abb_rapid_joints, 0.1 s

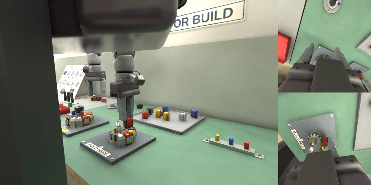R joints -22 36 50 103 0 -9 -29, 288 -96 82, 0 0 -100, 78 -62 0, 23. L joints -10 66 20 54 0 41 -9, 562 106 110, 0 0 -100, -32 -95 0, 71. Torso joints 852. Base. Camera -258 -197 259, 98 10 -17, 9 -100 -2
T_ROB_R: MoveAbsJ [-22.2,36.3,49.9,103.1,0.0,-9.3,-29.3], vmax, fine, tool0;
T_ROB_R: g_MoveTo 23.0;
T_ROB_L: MoveAbsJ [-9.5,65.5,20.3,53.5,-0.3,40.8,-8.9], vmax, fine, tool0;
T_ROB_L: g_MoveTo 71.2;
Set_torso [851.9];
Set_base [0.0,0.0,0.0];

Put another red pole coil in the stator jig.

T_ROB_R: MoveAbsJ [-22.3,37.4,50.2,102.2,0.0,-9.8,-29.3], vmax, fine, tool0;
T_ROB_R: g_MoveTo 14.0;
